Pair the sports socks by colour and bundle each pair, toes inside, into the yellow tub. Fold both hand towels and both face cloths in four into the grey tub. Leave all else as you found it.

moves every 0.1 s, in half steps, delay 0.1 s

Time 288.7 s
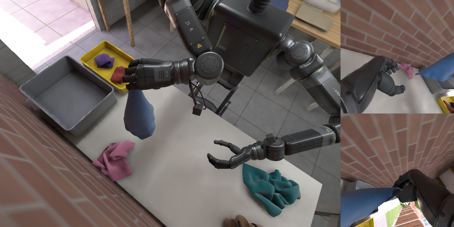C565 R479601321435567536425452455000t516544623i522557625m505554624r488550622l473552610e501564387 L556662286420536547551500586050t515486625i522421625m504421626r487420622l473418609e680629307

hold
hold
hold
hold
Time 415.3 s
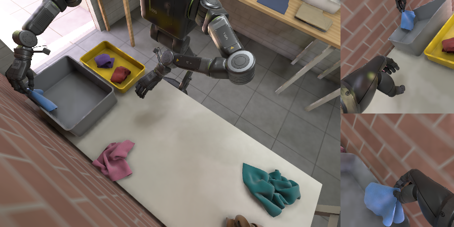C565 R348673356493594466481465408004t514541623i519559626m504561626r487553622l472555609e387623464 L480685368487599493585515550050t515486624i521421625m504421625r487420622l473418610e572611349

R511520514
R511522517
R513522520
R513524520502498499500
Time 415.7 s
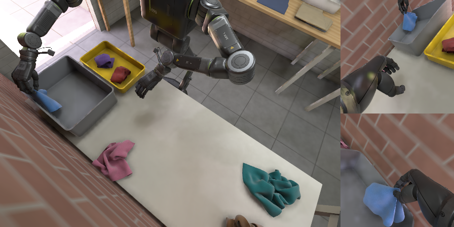C565 R349678359493594466482466408004t514541623i519559626m504561626r487553622l472555609e386625467 L480685369487599493585515550050t515486624i521421625m504421625r487420622l473418610e572611349

R515524522503498498500e496498514
R516524523504500499500e494492515
R517522525504500499500
R518524526506500498500
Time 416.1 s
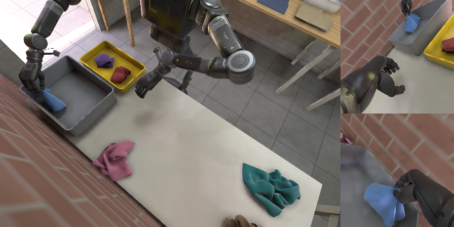C565 R352684363494595468482468407004t514541623i519559626m504561626r487553622l472555609e385625471 L480685368487599493585515550050t515486624i521421625m504421625r487420622l473418610e572611349

R520524528506500498500
R521524527507500499500
R520526528509500498500
R521524527509500498500
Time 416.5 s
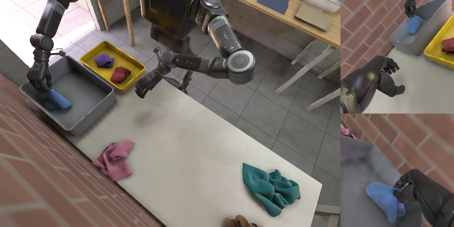C565 R356689369495596473482472406004t514541623i519559626m504561626r487553622l472555609e383624475 L480685369487599493585515550050t515486624i521421625m504421625r487420622l473418610e572611349

R518524526509500498500
R518522526507500499500
R517520525507500499500
R519520524508500497500e497490500
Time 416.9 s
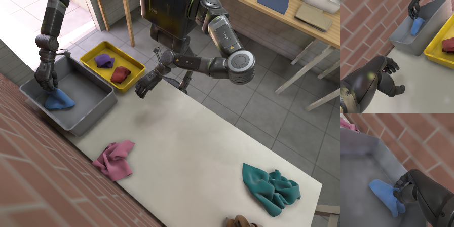C565 R359695375495598478482478404004t514541623i519559626m504561626r487553622l472555609e383622477 L480685369487599493585515550050t515486624i521421625m504421625r487420622l473418610e572611349

R517522522508500497500
R517520522507500499500
R517520522509500498500t505530484
R517520522509500498500
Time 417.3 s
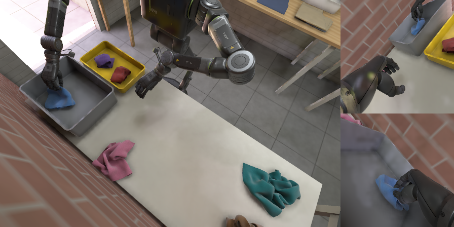C565 R362700379497599484481483403004t514541623i519559625m504561625r487553622l472555609e382620478 L480685369487599493585515550050t515486624i521421625m504421625r487420622l473418610e572611349

R517520522509500498500
R515518522509498498500
R515518522509500498500
R517520522509500498500
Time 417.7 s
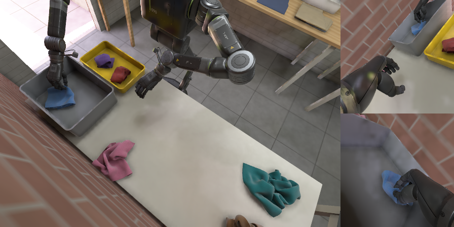C565 R365704384498599490482490402004t514540623i519559625m504561625r487553622l472555609e382619478 L480685369487599493585515550050t515486624i521421625m504421625r487420622l473418610e572611349

R516518520509500498500e499508506
R516520520510500497500e500514510
R516518520512500498500e501508507
R515516519510500500500
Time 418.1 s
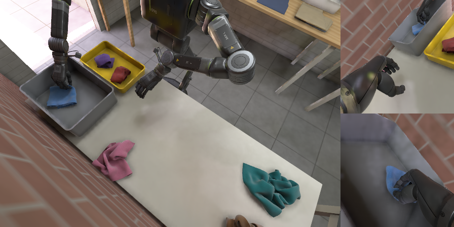C565 R368709388500600497481497402004t514540623i519559625m504560625r487553622l472555609e382621480 L480685369487599493585515550050t515486624i521421625m504421625r487420622l473418610e572611349

R510510513
R505502506502500499500
hold
hold
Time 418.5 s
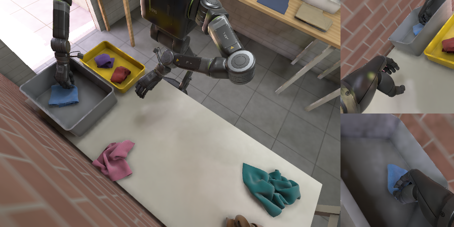C565 R370711391500600500481500402004t514540623i519558625m504560625r487553622l472555609e382621480 L480685369487599493585515550050t515486624i521421625m504421625r487420622l473418610e572611349

R503498500
hold
R502498503t505528486i501481493m501490496
R502498506503500500500t503516494i502488496m500492498r500502500l500502500
R503498508504500499500t501500500i502498499m500498500r500506500l500506500
R503496508504500499500t500495501i501501500m500499500r500507500l500506500
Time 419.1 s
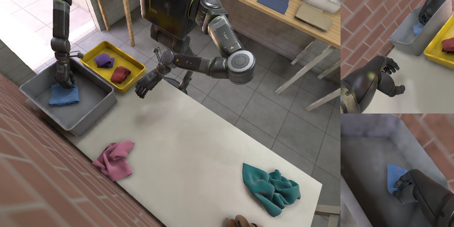C565 R370711391500600501481501402005t515539624i521558626m504560626r487554622l472556609e382621480 L480685369487599493585515550050t515486624i521421625m504421625r487420622l473418610e572611349

R503496508504500499500t500493500i500504499m500502499r500507500l500507500
R503498508t500494500i500503500l500505500
R503498508503500500500t500494500i500504500m500504500r500504500l500504500
R502496509503500500500i500503500r500504500l500504500
